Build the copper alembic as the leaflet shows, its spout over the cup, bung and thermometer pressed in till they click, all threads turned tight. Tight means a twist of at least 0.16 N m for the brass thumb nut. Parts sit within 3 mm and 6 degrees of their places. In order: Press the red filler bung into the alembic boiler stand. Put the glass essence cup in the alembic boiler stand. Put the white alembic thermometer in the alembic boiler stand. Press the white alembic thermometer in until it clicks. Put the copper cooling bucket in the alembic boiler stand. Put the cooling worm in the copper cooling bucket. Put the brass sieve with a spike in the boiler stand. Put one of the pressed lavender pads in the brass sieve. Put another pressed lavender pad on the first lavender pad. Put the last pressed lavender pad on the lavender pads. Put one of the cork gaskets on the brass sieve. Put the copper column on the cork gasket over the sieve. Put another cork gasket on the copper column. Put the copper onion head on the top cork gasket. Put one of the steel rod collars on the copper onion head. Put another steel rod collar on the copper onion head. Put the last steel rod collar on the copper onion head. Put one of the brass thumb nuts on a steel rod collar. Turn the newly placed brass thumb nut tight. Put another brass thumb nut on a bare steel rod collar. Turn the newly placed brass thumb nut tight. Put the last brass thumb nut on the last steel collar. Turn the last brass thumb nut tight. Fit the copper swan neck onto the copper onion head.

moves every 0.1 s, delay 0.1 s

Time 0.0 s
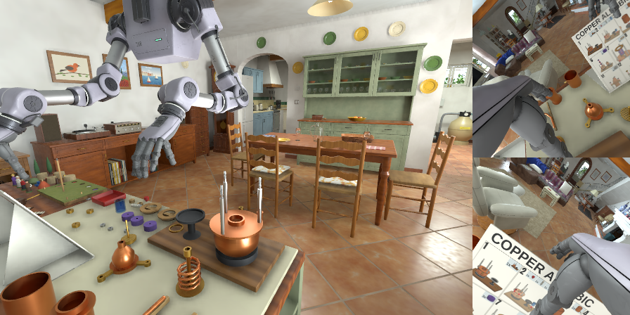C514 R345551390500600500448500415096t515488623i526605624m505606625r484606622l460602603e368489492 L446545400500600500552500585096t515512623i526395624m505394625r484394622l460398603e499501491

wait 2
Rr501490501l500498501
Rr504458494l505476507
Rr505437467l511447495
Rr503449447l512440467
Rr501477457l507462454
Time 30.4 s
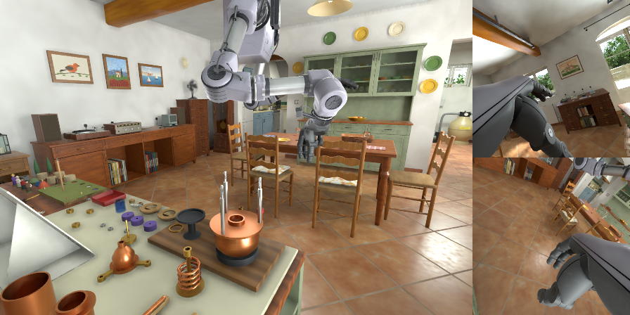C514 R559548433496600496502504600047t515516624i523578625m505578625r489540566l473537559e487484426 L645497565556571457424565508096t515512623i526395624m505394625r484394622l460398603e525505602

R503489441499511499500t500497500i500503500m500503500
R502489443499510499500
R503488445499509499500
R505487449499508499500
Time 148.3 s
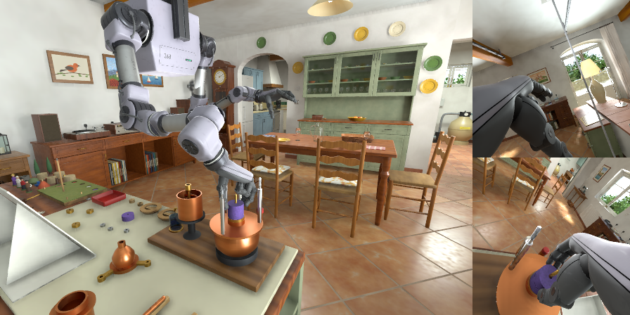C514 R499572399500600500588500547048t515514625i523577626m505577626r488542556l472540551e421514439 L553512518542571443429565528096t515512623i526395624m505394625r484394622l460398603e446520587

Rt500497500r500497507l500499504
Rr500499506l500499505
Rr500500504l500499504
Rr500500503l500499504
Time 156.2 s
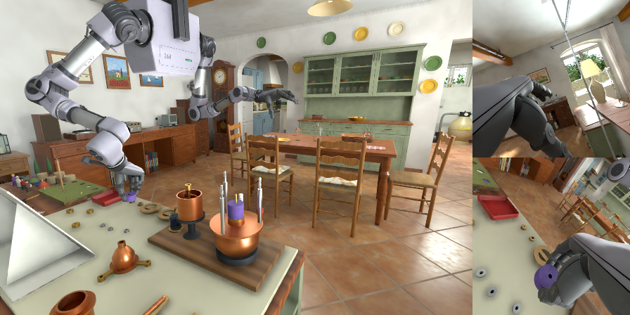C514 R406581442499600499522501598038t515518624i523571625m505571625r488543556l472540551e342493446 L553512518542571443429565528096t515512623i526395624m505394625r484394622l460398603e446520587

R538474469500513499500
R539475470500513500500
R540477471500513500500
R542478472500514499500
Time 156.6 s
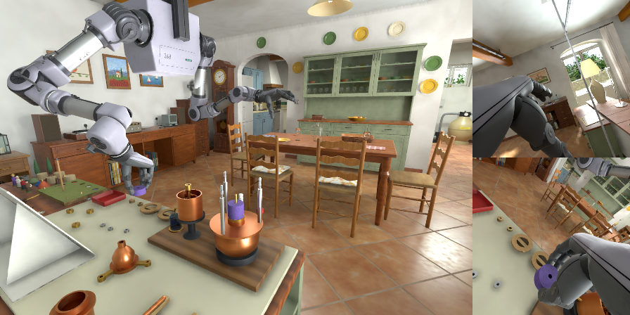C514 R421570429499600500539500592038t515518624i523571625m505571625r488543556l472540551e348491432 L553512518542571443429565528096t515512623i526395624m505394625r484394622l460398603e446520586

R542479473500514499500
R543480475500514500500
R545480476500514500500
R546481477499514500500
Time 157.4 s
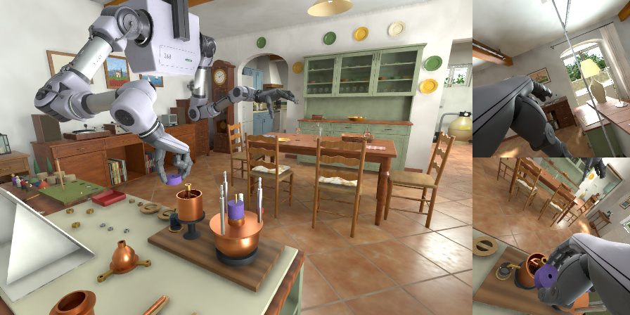C514 R459554408500600500573500569038t515518624i523571625m505571625r488543556l472540551e376506428 L553512518542571443429565528096t515512623i526395624m505394625r484394622l460398603e446520586

R550485485499511500500
R552485486499511500500
R552487488499510500500
R551489491500509500500
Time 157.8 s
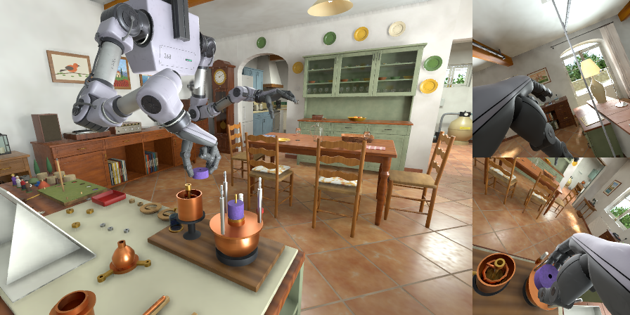C514 R478548402500600500582500558038t515518624i523571625m505571625r488543556l472540551e394512431 L553512518542571443429565528096t515512623i526395624m505394625r484394622l460398603e446520586

R548495494500507500500
R540504496499505500500
R523517498499503499500
R508527499
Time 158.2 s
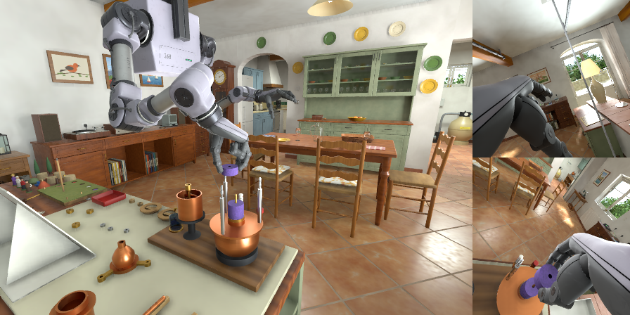C514 R499547399500600500587500548038t515518624i523571625m505571625r488543556l472540551e420513436 L553512518542571443429565528096t515512623i526395624m505394625r484394622l460398603e446520586

R499530500
R498525500
R499514500
hold
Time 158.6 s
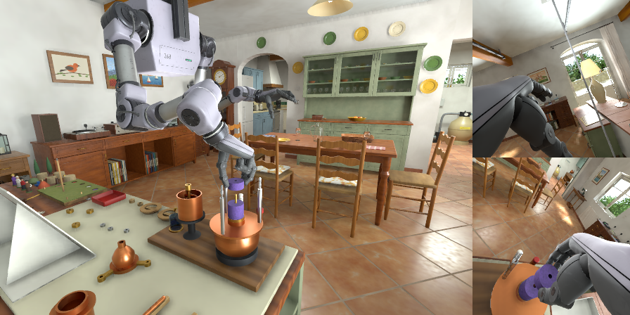C514 R499557399500600500588500548038t515518624i523571625m505571625r488543556l472540551e420514438 L553512518542571443429565528096t515512623i526395624m505394625r484394622l460398603e446520586

R500500500
hold
hold
R500502500499500501500
R500504500
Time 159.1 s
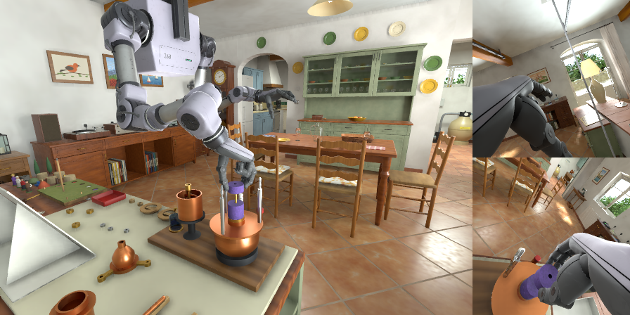C514 R499558399500600500588500548038t515518624i523571625m505571625r488543556l472540551e420514438 L553512518542571443429565528096t515512623i526395624m505394625r484394622l460398603e446520587

R501504501
R500504500
R500504500
R500504500
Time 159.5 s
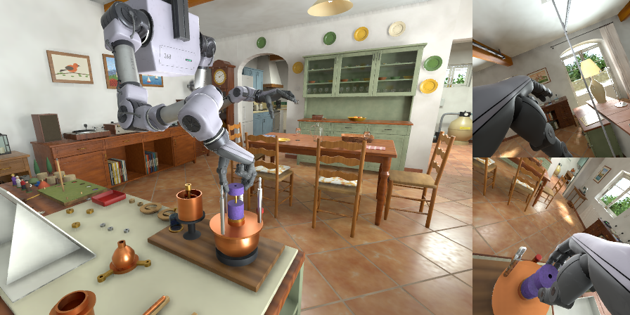C514 R499560399500600499588501548038t515518624i523571625m505571625r488543556l472540551e420514439 L553512518542571443429565528096t515512623i526395624m505394625r484394622l460398603e446520587

R500504500
R500503500
R500502500
hold
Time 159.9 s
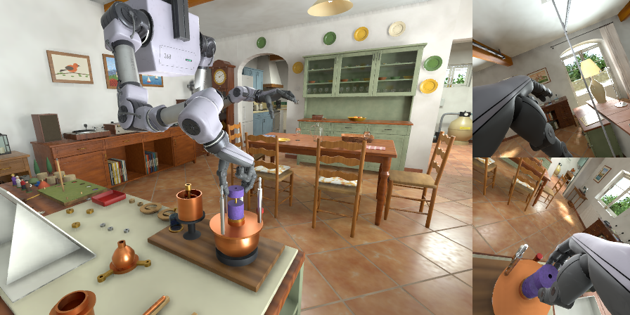C514 R499561399500600499588501548038t515518624i523571625m505571625r488543556l472540551e420514439 L553512518542571443429565528096t515512623i526395624m505394625r484394622l460398603e446520587

hold
hold
R500507500
R500513500
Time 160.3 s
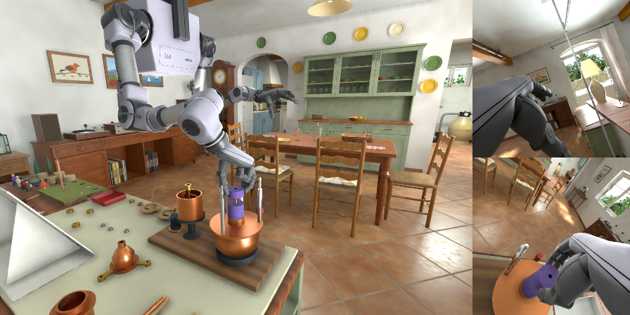C514 R499562399500600499588501548038t515518624i523571625m505571625r488543556l472540551e420514439 L553512518542571443429565528096t515512623i526395624m505394625r484394622l460398603e446520587

R500513500
R500509500t500509499i500496500m500495499
Rt500503500i500499500m500498500
Rt500499500i500501500m500501500
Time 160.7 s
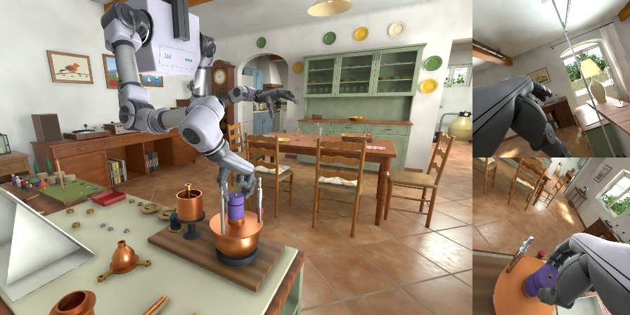C514 R499567399499600499588501548039t515518624i523572626m505572625r488543556l472540551e421514439 L553512518542571443429565528096t515512623i526395624m505394625r484394622l460398603e446520586

R500500500
Rt500499500i500501500m500501500
Ri500501500m500501500
Rt500497500i500503500m500503500
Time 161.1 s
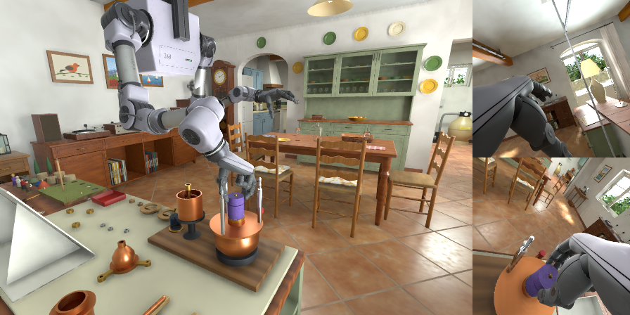C514 R499567399499600499588501548042t515516624i523573626m505573626r488543556l472540551e421514439 L553512518542571443429565528096t515512623i526395624m505394625r484394622l460398603e446520587

Rt500494500i501508500m500508500r500499503l500499502
Ri501508500m500508500r500498506l501498505
Rt500498500r500497507l501498506
Rr500499506l500499505
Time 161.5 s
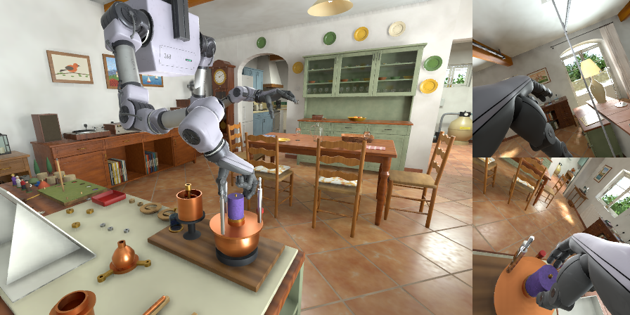C514 R499567399499600499588501548055t515511624i524581626m505581626r489540561l473538556e421514439 L553512518542571443429565528096t515512623i526395624m505394625r484394622l460398603e446520587

Rr500500504l500500503
Rr500500503l500500502
hold
hold
R500488500
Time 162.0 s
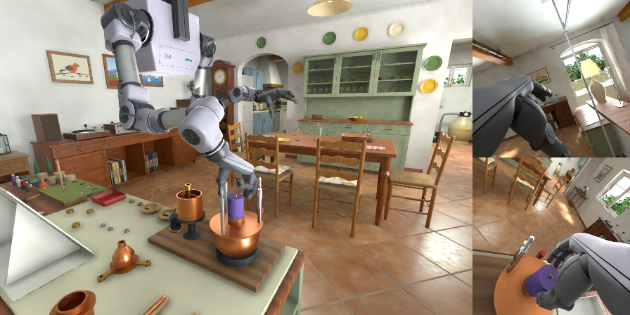C514 R499567399499600499588501548055t515511624i524582626m505582626r489540566l473538559e421514439 L553512518542571443429565528096t515512623i526395624m505394625r484394622l460398603e446520587

R500475500
R500464500
R500462500500500501500
R500465500
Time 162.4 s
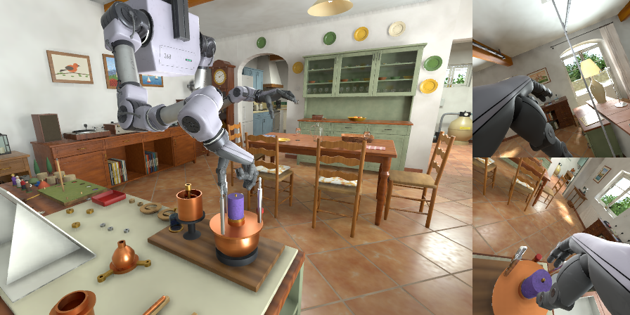C514 R499556399500600499588501548055t515511624i524582626m505582626r489540566l473538559e420514438 L553512518542571443429565528096t515512623i526395624m505394625r484394622l460398603e446520587

R500473499
R500486500
hold
hold
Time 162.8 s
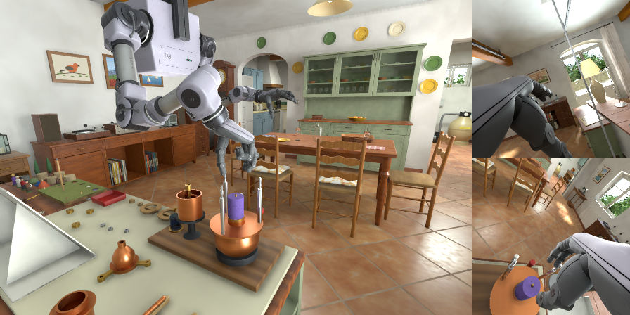C514 R499547399499600499588502548055t515511624i524582626m505582626r489540566l473538559e420513436 L553512518542571443429565528096t515512623i526395624m505394625r484394622l460398603e446520587

R500500500
hold
Rt500498500i500504500m500502500r500500501
Rt500491501i501512501m500508501r500499513l501498506
Rt500482500i502517500m500516500r500511539l500500526
Rt501480498i502516499m500520499r497547553l496525546
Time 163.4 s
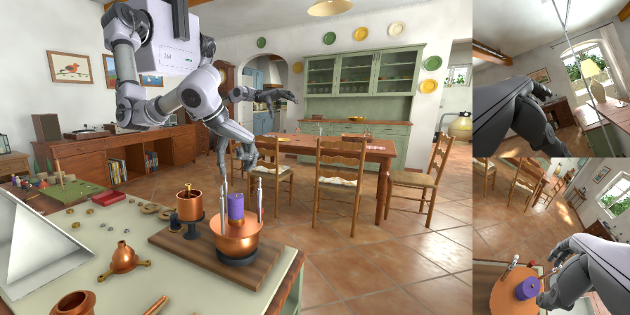C514 R499547399499600499588502548068t514506625i524590627m505587626r489538574l473536563e420513436 L553512518542571443429565528096t515512623i526395624m505394625r484394622l460398603e446520587

Rt501486498i501511498m500516499r495564540l489555540
Ri501507498r496547516l488558517
Rr498525500
Rr499510498l496517494
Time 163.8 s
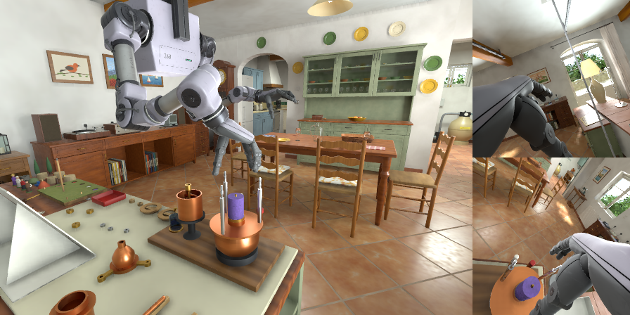C514 R499547399499600499588502548096t515488623i526605624m505606625r485598623l463590608e420513436 L553512518542571443429565528096t515512623i526395624m505394625r484394622l460398603e446520587

R500500502
R496499512500499500500l499504498
R492499524500498500500l500501499
R485505537500496500500
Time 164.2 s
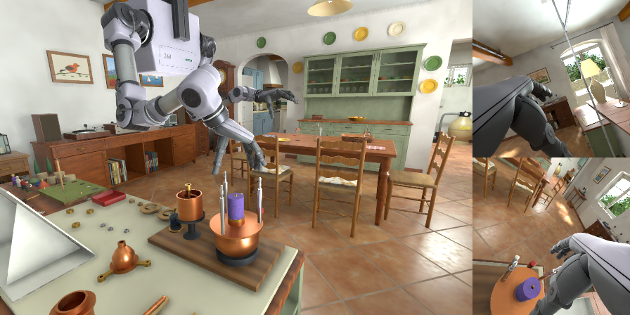C514 R498546402499600499587502549096t515488623i526606624m505606625r484606622l461600604e418515439 L553512518542571443429565528096t515512623i526395624m505394625r484394622l460398603e446520586

R479510545500495500500
R473515549501494500500
R471517547501493500500i500500501
R469519543501492500500
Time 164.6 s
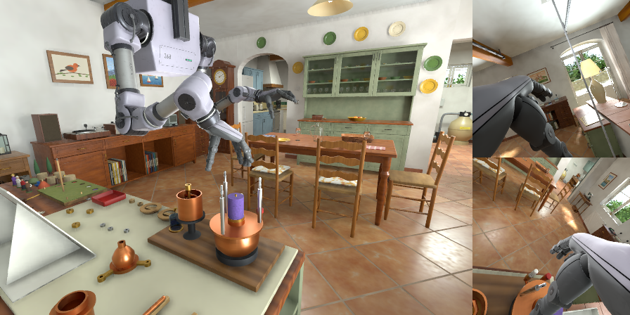C514 R491550418499600499584501554096t515488623i526606624m505606625r484606622l461599605e411520451 L553512518542571443429565528096t515512623i526395624m505394625r484394622l460398603e446520587

R466520542500491500500
R465521538500491500500
R463522536501491500500i500501500
R461524533501491500500
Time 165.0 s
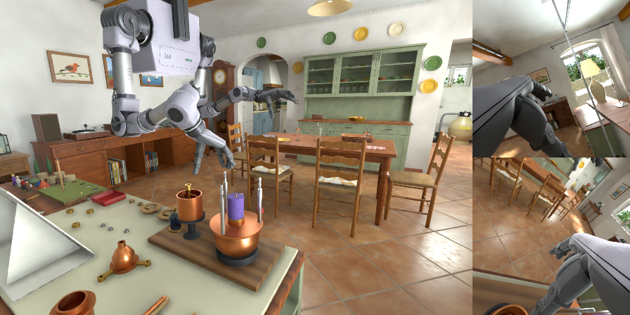C514 R475559438500600499576501565096t515488623i526604625m505606625r484606622l461599605e395523470 L553512518542571443429565528096t515512623i526395624m505394625r484394622l460398603e446520587

R460526531501491501500
R459527528501491501500
R458528526500491500500m500499500
R456529522500491500500
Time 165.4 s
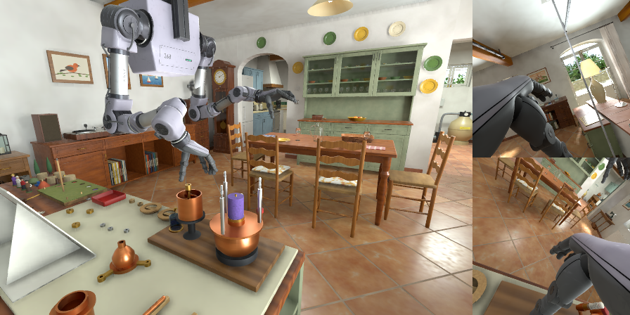C514 R458570450500600500567500574096t515488623i526605624m505606625r484606622l461599605e380520481 L553512518542571443429565528096t515512623i526395624m505394625r484394622l460398603e446520587

R458531520501492500500
R458534516501493500500
R460537513500493500500
R466541509500494500500
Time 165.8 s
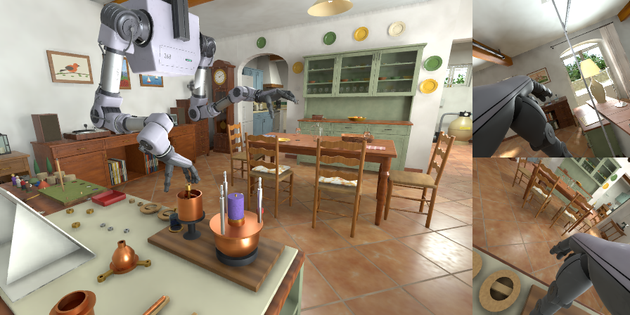C514 R441583458500600500558500582096t515488623i526605624m505605625r484606622l461599605e367515484 L553512518542571443429565528096t515512623i526395624m505394625r484394622l460398603e446520587

R474543507500495500500
R485537503
R494528501
R499515500
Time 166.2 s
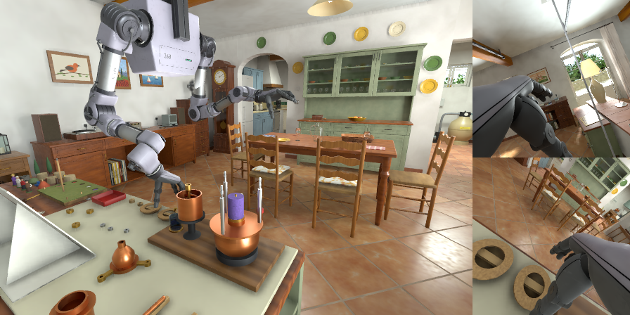C514 R431600461500600500553500585096t515488623i526605624m505605625r484606622l461599605e367515483 L553512518542571443429565528096t515512623i526395624m505394625r484394622l460398603e446520586

hold
hold
hold
R500508499501499500500
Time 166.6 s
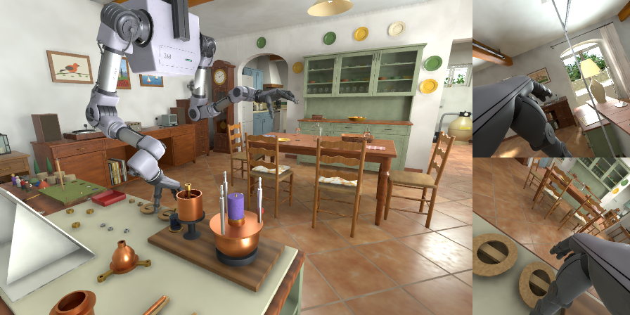C514 R431602461500600500553500585096t515488623i526605624m505605625r484606622l461599605e367515483 L553512518542571443429565528096t515512623i526395624m505394625r484394622l460398603e446520586

R500515498
R500517498
R500515500501500499500
R500512501
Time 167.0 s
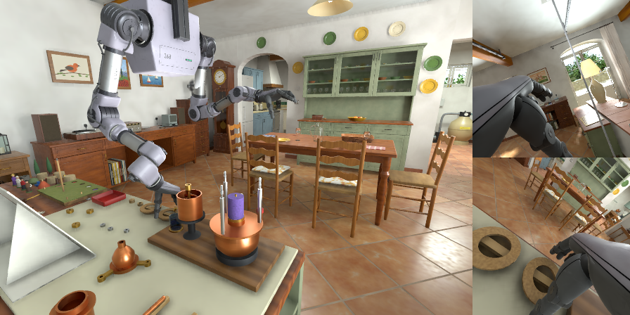C514 R431608461501600502552498585096t515488623i526605624m505605625r484606622l461599605e370517481 L553512518542571443429565528096t515512623i526395624m505394625r484394622l460398603e446520586

R500508500
R500504500
hold
hold
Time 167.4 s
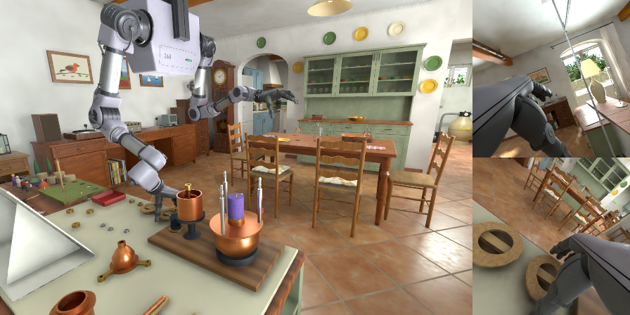C514 R431611461501600502552498585096t515488623i526605624m505605625r484606622l461599605e371517480 L553512518542571443429565528096t515512623i526395624m505394625r484394622l460398603e446520586

Rt500501500i500496501m500498500r500499500l501497501
Rt500505501i499493501m500495500r500495500l501495503
Rt500508501i499490501m500492500r501492500l501495502
Rt500508501i500495500m500490500r501490500
Rt500506500i500496500m500495500r500495500
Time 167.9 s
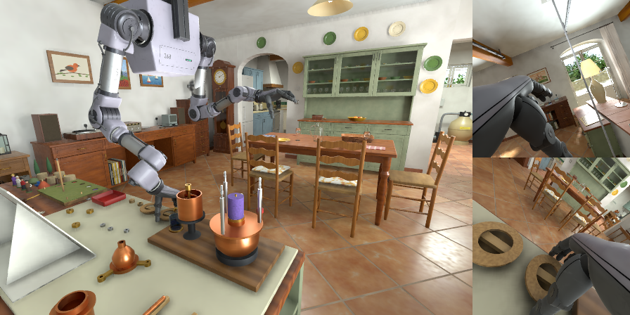C514 R431610461501600502552498585088t515495624i525596626m505599625r485599622l462593608e371517480 L553512518542571443429565528096t515512623i526395624m505394625r484394622l460398603e446520587

Rt499505500i500497500m500496500r500495500
Ri500499500m500499500r500495500l500498501
Rt500508501i500498500m500498500
Rt501512502i500495501m500497500
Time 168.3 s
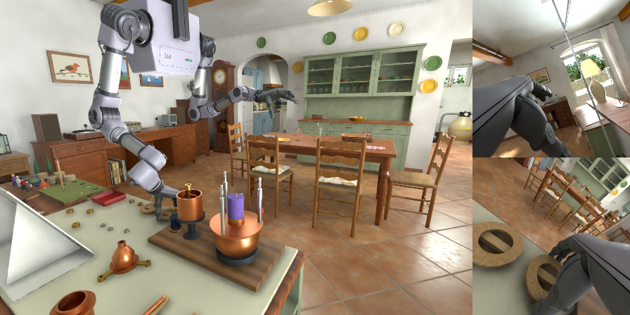C514 R431610461501600502552498585083t515497624i525595625m505595625r485592622l463592608e371517480 L553512518542571443429565528096t515512623i526395624m505394625r484394622l460398603e446520587

hold
Rt501512501i499492501m500494500r500498500l500498501
hold
Rr500498500
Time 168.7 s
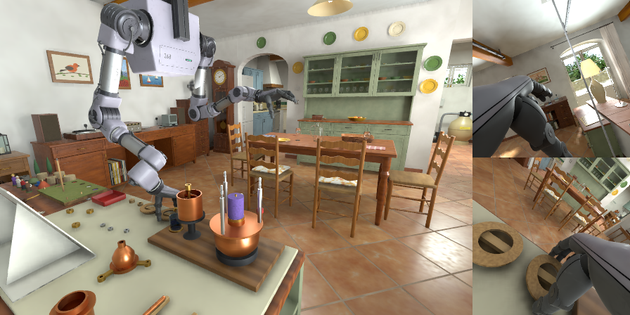C514 R431610461501600502552498585081t515499625i525594626m505595625r485589622l463589609e371517480 L553512518542571443429565528096t515512623i526395624m505394625r484394622l460398603e446520587

hold
hold
R500488500
R500475500
R500462498500503500500
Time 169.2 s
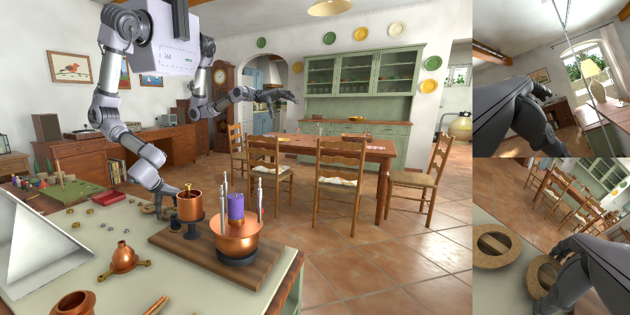C514 R432605461501600502552498585081t515499624i525594626m505595625r485589622l463589609e369516481 L553512518542571443429565528096t515512623i526395624m505394625r484394622l460398603e446520587

R501454495500506500500
R503448489500509500500
R505448484500511501500
R508450478500512501500
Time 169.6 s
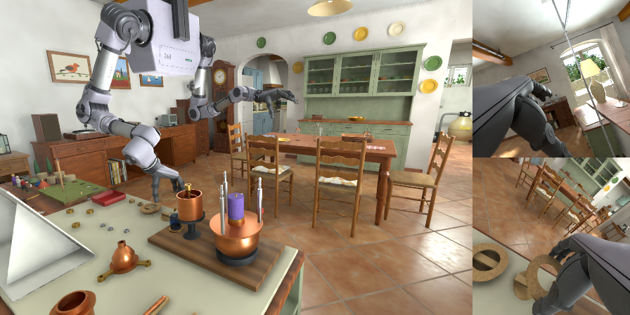C514 R433585456501600501562499578081t515499624i525594626m505595625r485589622l463589609e358511478 L553512518542571443429565528096t515512623i526395624m505394625r484394622l460398603e446520587

R511452473500513500500
R515455468500515499500t502512501
R518460465501516499500
R522463462501516500500
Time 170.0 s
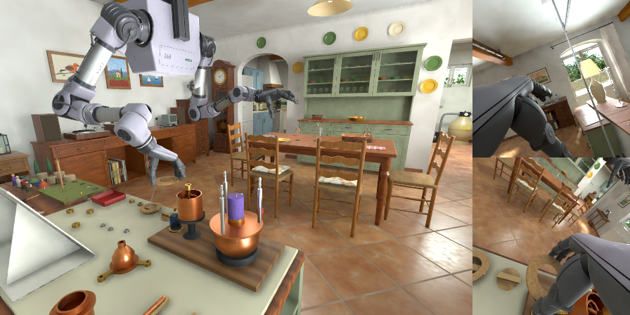C514 R438566444501600501577498564081t516499625i525594626m505595625r485589622l463589609e349504459 L553512518542571443429565528096t515512623i526395624m505394625r484394622l460398603e446520587

R525468461500516500500
R529472462500517500500
R532475461500517499500
R536478461499517499500
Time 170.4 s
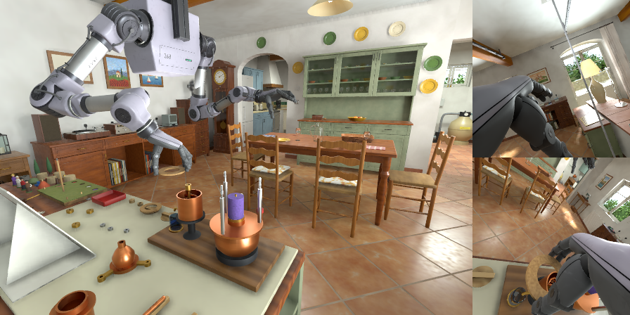C514 R450554428501600501590498544081t516499625i525594626m505595625r485589622l463589609e353501442 L553512518542571443429565528096t515512623i526395624m505394625r484394622l460398603e446520587

R539482462499517500500
R543485466500516500500
R545488468500515500500
R547491470499514500500
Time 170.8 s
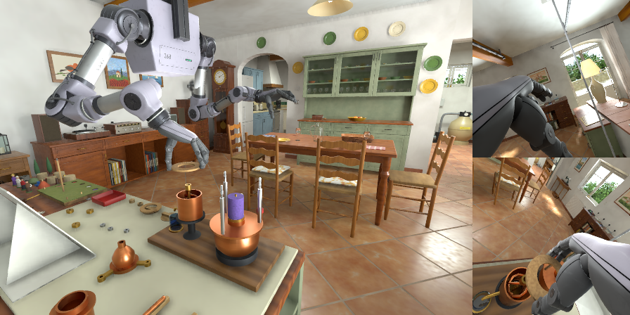C514 R467547412501600501598498522081t516499625i525594626m505595625r485589622l463589609e372511440 L553512518542571443429565528096t515512623i526395624m505394625r484394622l460398603e446520586

R548494473499514500500
R551497476499513500500
R552500480499511500500
R548507486499509500500
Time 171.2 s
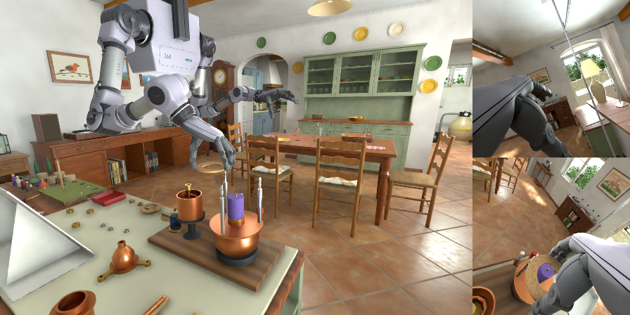C514 R488546402502600500600498503081t516499625i525594626m505595625r485589622l463589609e400518444 L553512518543571443429565528096t515512623i526395624m505394625r484394622l460398603e446520586

R540514490499507500500
R523523496
R508530499
R500532501
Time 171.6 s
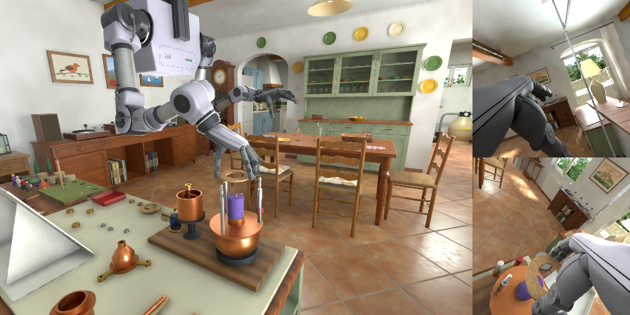C514 R499552399501600500600499497081t516499625i525594626m505595625r485589622l463589609e413519447 L553512518542571443429565528096t515512623i526395624m505394625r484394622l460398603e446520586

R499526501
R499515501
hold
hold
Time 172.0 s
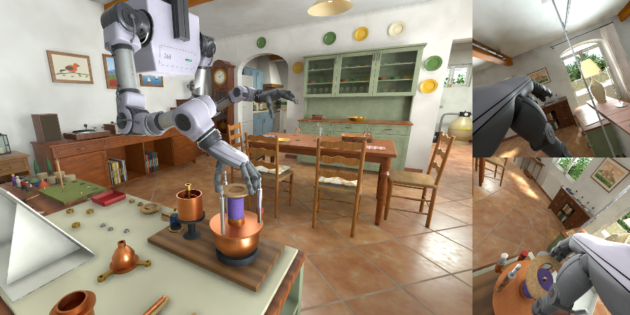C514 R498561399501600500600499497081t516499625i525594626m505595625r485589622l463589609e413519450 L553512518542571443429565528096t515512623i526395624m505394625r484394622l460398603e446520586

hold
R501508500500500499500t500512501
R501517500499500498500
R501524500
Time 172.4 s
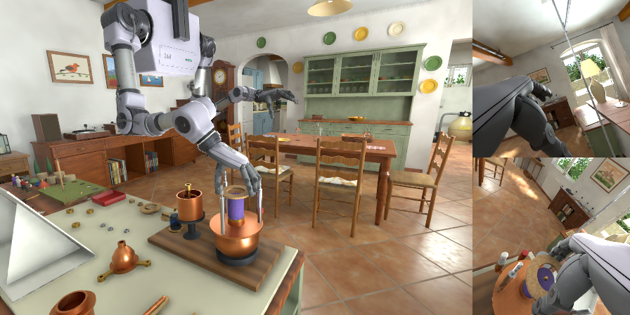C514 R499563399502600499600498497081t516499625i525594626m505595625r485589622l463589609e413520450 L553512518542571443429565528096t515512623i526395624m505394625r484394622l460398603e446520587

R500528501
R501529501
R501528502
R501526502
